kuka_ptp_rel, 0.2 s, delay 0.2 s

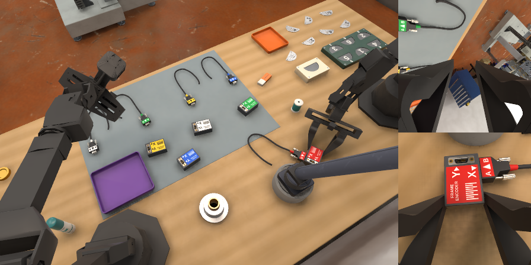R joints 76 3 148 97 28 47, 48 -134 13, -33 59 -74, 87 49 0, 39. L joints 19 -21 130 2 23 -50, 419 343 189, 69 -25 -68, 70 46 55, 25. Camera -88 302 678, 47 -21 -86, -48 -88 -5

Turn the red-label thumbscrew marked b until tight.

R: PTP_REL {A1 0.01, A2 0.00, A3 0.01, A4 -0.07, A5 -0.01, A6 0.09}
R: GRIP(54.2)
